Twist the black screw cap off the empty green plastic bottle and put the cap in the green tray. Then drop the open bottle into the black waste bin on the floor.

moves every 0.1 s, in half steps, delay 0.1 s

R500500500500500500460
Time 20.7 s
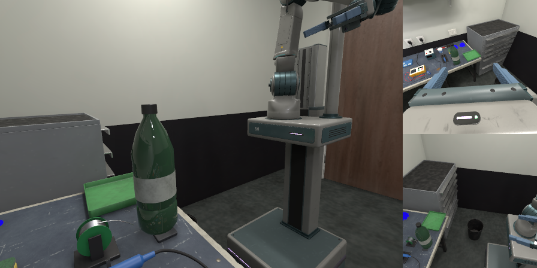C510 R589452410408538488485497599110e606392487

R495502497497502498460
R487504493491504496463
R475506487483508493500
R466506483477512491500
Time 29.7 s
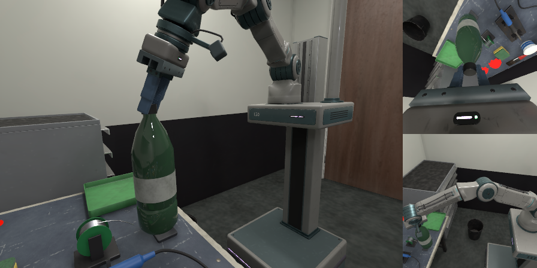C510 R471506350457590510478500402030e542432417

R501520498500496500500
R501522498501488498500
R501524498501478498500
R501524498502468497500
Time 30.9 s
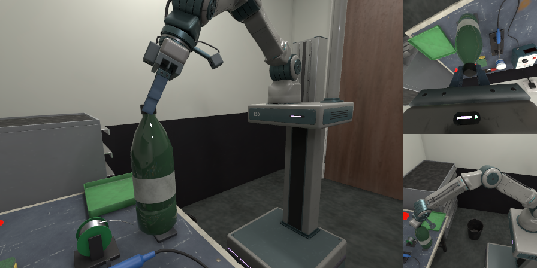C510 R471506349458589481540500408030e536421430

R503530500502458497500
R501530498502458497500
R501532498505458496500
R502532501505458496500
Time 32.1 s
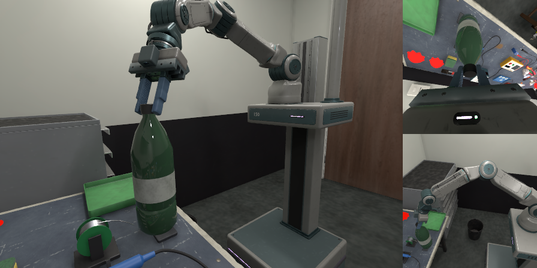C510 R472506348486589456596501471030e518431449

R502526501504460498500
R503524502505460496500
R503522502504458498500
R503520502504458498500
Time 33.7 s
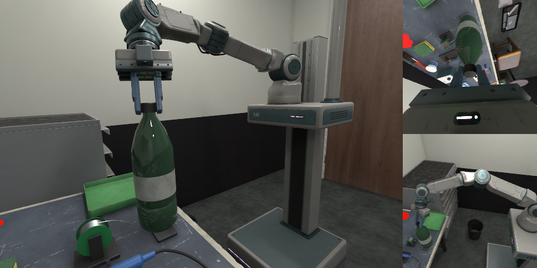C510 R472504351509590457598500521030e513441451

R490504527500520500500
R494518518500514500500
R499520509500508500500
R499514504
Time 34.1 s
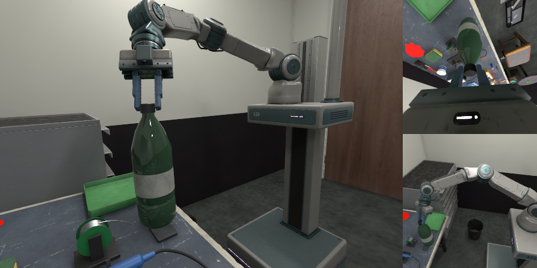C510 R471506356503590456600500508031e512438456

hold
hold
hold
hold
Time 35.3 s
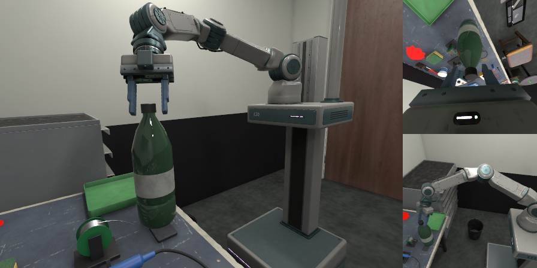C510 R470506356503592461600498503056e513438453

R502498501532524496500
R500498503534524497500
R500498503534524497500
R500500503533524499500
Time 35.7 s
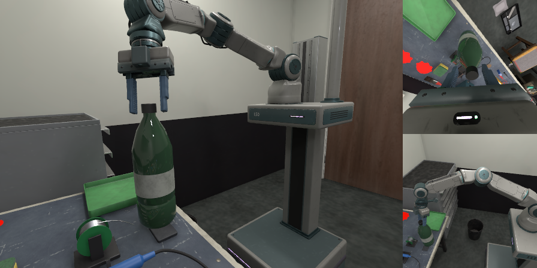C510 R470506357501598480599496488056e519440438

R500498503532524500500
R500498503526544501500
R502500501514580500500
R502500501504606501500
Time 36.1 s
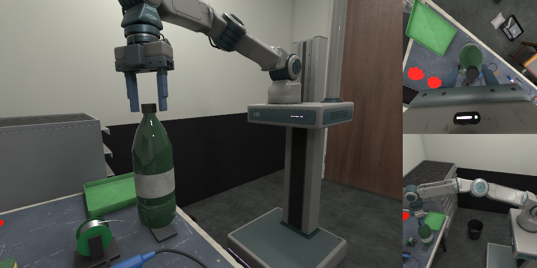C510 R470506357500600500592500461056e526448425

R499500502499614502500
R500500500499616502500
R500500500500616500500
R500500500502616501500
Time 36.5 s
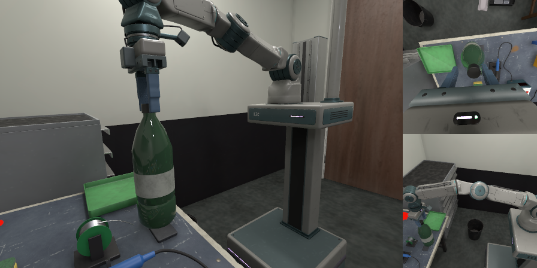C510 R471506357500600500535500406056e527447424

R500500500500616503500e499500502
R501500498500616503500
R499498502499616502500
R500500500499616502500
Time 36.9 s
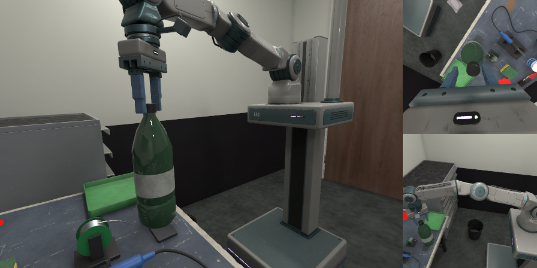C510 R470506357500600500446500416056e528448424

R500500500499618502500
R500498500499618502500
R500498500499616502500
R500500500500616500500
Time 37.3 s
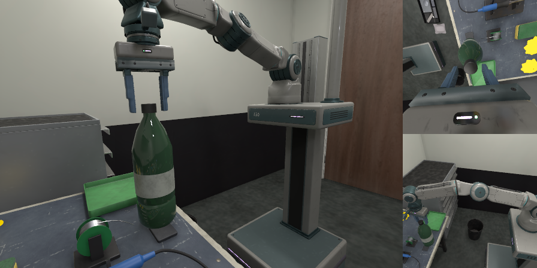C510 R470506357500600500401500483056e528446423

R500500500500616500500
R500502500502592501500
R500500500502548501500
hold
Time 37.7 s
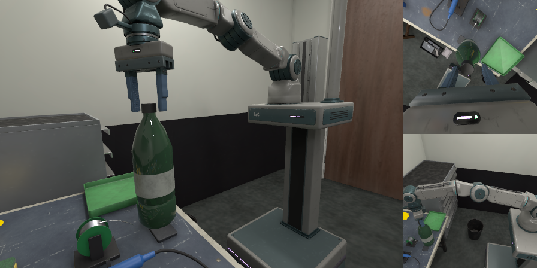C510 R470506357500600500409500543056e529447422

hold
hold
R503498492
R506498485
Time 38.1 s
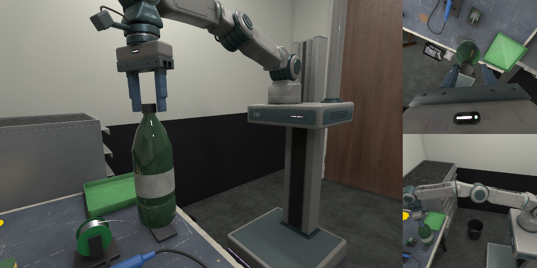C510 R471506356500600500410500544056e530448421

R505500486
hold
R499500502
hold
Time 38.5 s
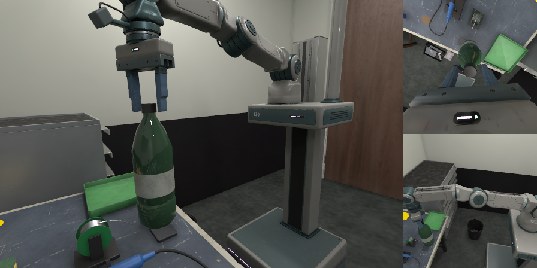C510 R471506355500600501410500544056e531453418

hold
R500500500500500500460
R500500500499500502460
R500500500500500500463
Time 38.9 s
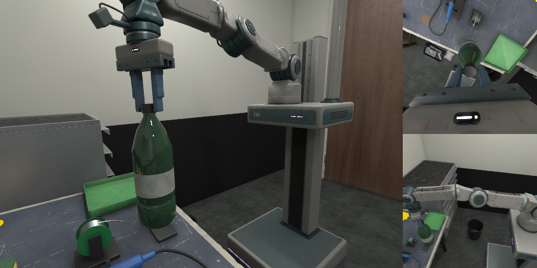C510 R471506355500600500410500544030e531451419

hold
hold
R500508500
R500516500497492500500
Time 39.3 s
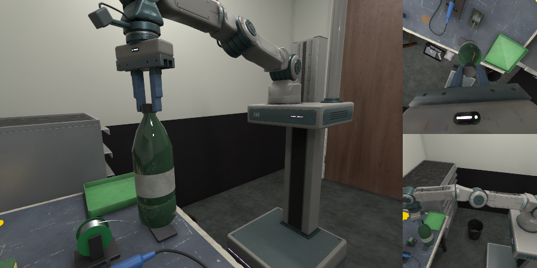C510 R471506355500600500410500544030e531453418

R500518500498456499500
R498516499501416498500
R500516497501394498500
R500516497501390498500
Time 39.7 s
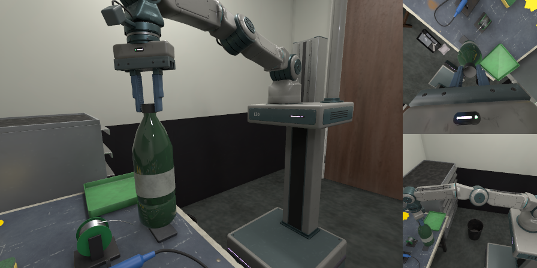C510 R471506355499600500401499488030e530451420

R500516500500388497500
R500516497501388498500
R501516498501388498500
R501516498502388497500
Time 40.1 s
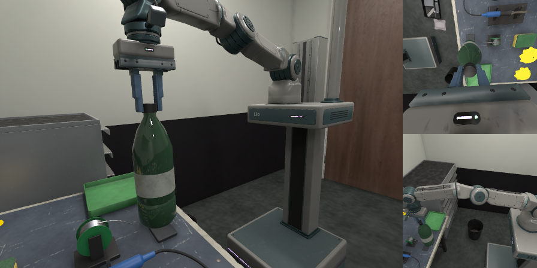C510 R471506355499600500438499421030e530450420

R500516500502386497500
R500516500502386497500e493512507
R502516501501388498500e488504506
R500516500502388497500e495510507
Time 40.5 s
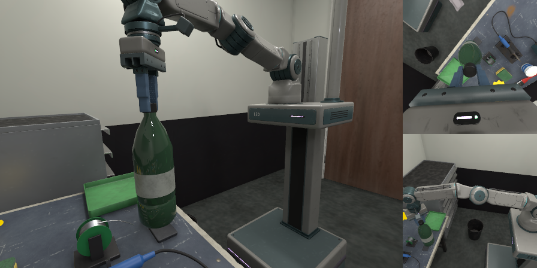C510 R471506355499600499503499400030e529451421

R501516498502388497500e499512502
R500516500502388497500e500508500
R502516501502388497500e500510503
R502516501501388498500
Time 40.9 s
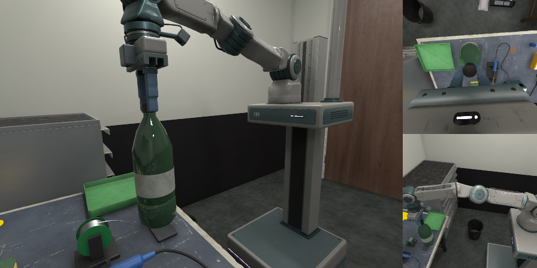C510 R471506355499600499579500439030e528451421

R500516500501388498500
R500516500502388497500
R500518500504388498500
R500518500503386500500
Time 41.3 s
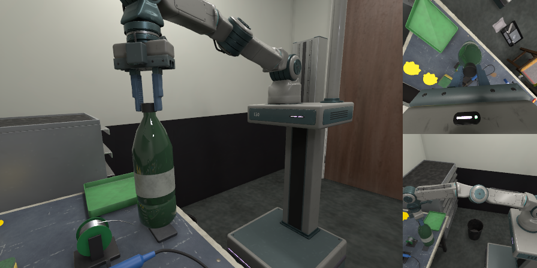C510 R471506355499600499599501512030e529452421

R500516500501386498500
R500516500501388498500
R500518500501388498500
R500518500501388498500
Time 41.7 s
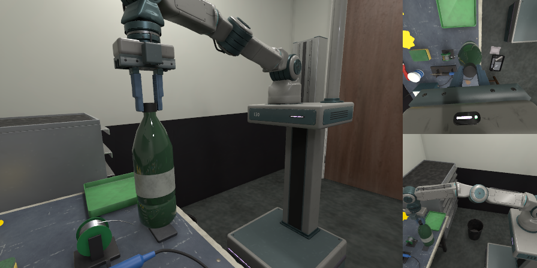C510 R471505355500600499561501579030e528451422

R500518500502388497500
R501518498504388498500
R500518500503388500500
R500518500501388498500
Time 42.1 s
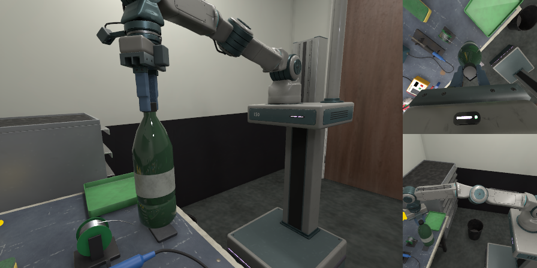C510 R471505355499600499488500599030e528452422

R497518500502386497500
R498516499502394497500
R501510498501432498500
R502504501501472498500
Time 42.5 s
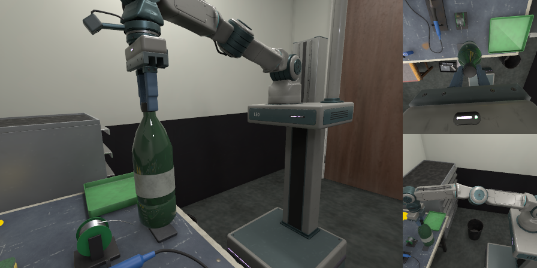C510 R471505355500600500436500577030e528453421

R499502502
hold
R502502501
hold
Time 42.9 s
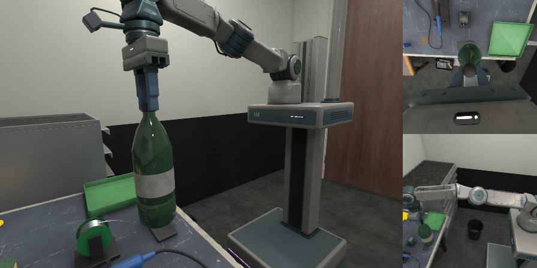C510 R471505355500600500434500575030e529453420

hold
R502502501500500500518
hold
hold
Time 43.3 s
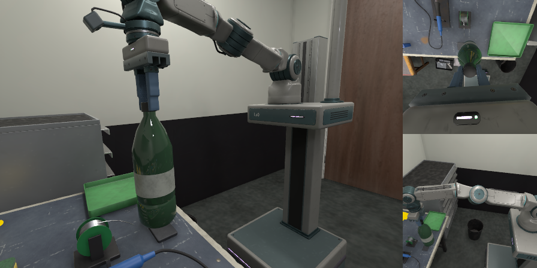C510 R471506355500600500434500575048e528452422

hold
R501500498500506500500
R500500500500542500500
R500500500502584501500
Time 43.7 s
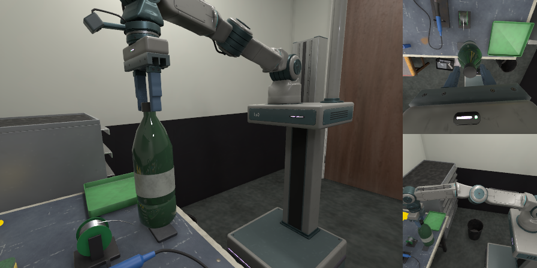C510 R471506355500600500449500586048e528452421

R500498500502606501500
R500498500500610500500
R500500500499610502500
R499500502500612503500
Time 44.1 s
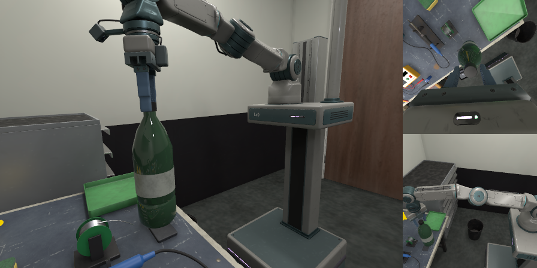C510 R471506355500600500525500597048e529453420

R502500501502612501500
R501500498500612500500
R500500500499610502500e491496506
R498498503500610503500
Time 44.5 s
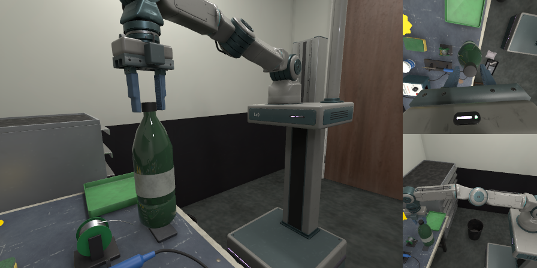C510 R471505355500600500586500551048e529453420

R500498503499610502500
R501500498500612500500
R500498500500612500500
R500502500502610501500
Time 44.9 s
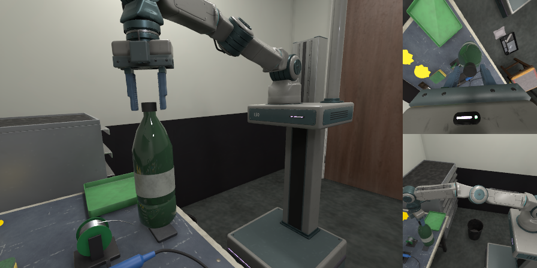C510 R471505355500600500599500483048e529453420

R502500501502610501500
R502500501499610502500
R500498500499612502500
R499498502499612502500
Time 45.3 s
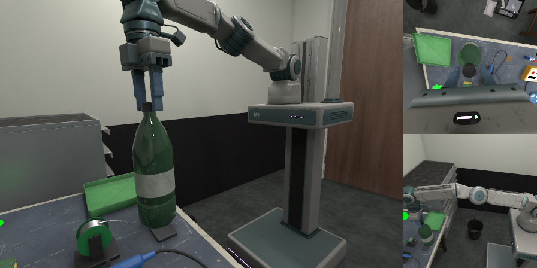C510 R471505355500600500549500413048e529451421

R501500498500610500500
R500500500500610500500
R500500500502612501500
R500500500500612503500
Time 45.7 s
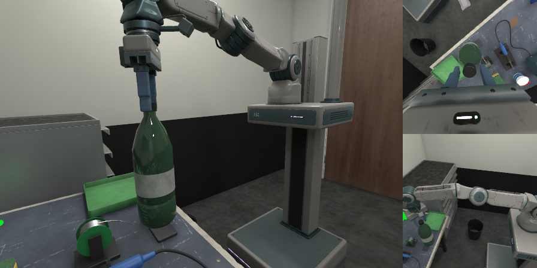C510 R471505355500600500483500402048e530452419

R501500498499610502500
R499498502499610502500
R500498500500610500500
R501500498500610500500
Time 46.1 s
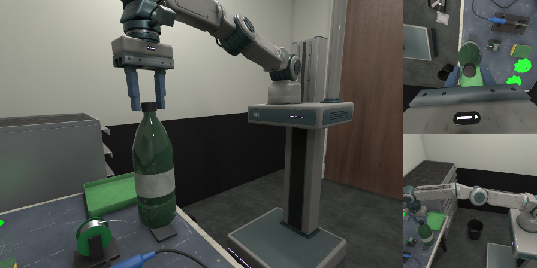C510 R471505355500600500418500443048e530452419

R500500500500612503500
R499498502500612503500
R500498500499610502500e493498503
R500500500500604500500
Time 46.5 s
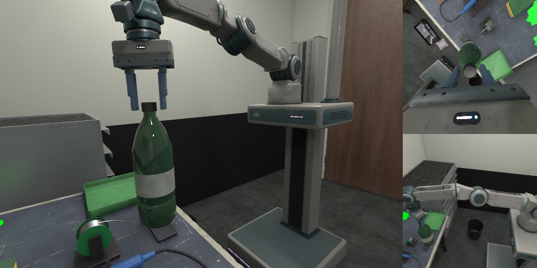C510 R471505355500600500402500518048e531451419

R499500502500568500500
hold
hold
R499500502500500500500
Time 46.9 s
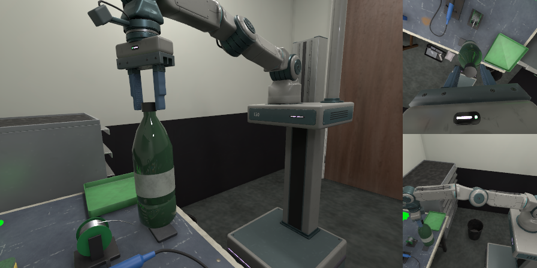C510 R471505355500600500411500546048e530452419

R500500500500500500460
R500500500500500500460
R500500500500500500460
R500500500500500500490
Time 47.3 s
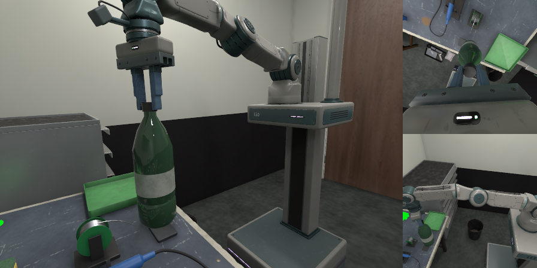C510 R471505355500600500411500546030e530452419

R500502500500500500490
R500508500500500500490
R500516500500492500500
R500518500500456500500
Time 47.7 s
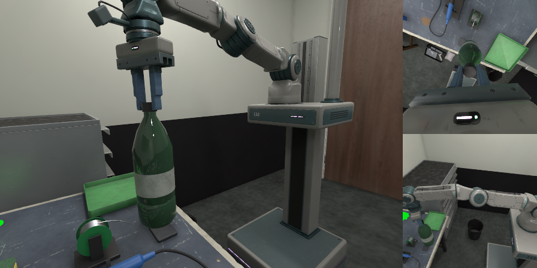C510 R471505355500600500409500542030e530452419

R500516500501416498500
R500516500501394498500
R501516498501388498500
R500516500501386498500
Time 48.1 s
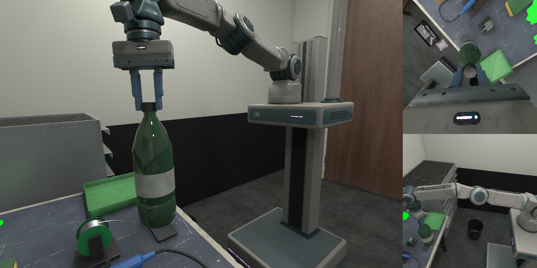C510 R471505355499600500404499471030e530450421

R498516499501388498500
R498516499502388497500
R500516500502388497500
R500516500501388498500
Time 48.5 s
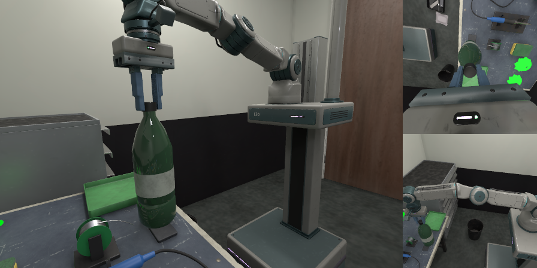C510 R471505355499600500453499412030e530451420

R500516500501388498500
R500516500502386497500
R501516498502386497500
R500516500501388498500
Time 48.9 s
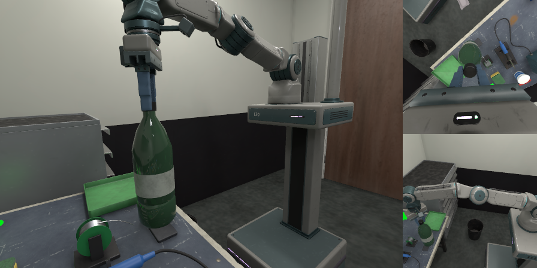C510 R471505355499600500529500404030e529451420

R499516502501388498500
R500516500502388497500
R501516498502388497500
R501516498501388498500
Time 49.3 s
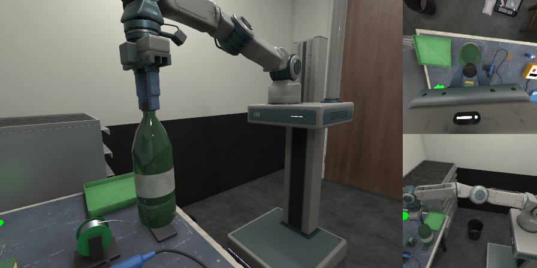C510 R471505355500600499583500444030e529451421

R500516500501386498500e493508507
R500516500501386498500
R498516499501388498500
R500516497501388498500
